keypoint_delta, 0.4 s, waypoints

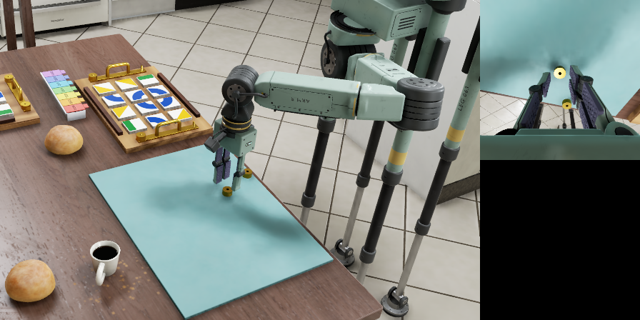R 79 932 1209, 0 100 0, -73 0 69, 34. Base. Camera 986, 7 59 81, 99 -11 0

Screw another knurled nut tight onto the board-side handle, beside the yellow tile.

R500522500500500499500500499 B500500500
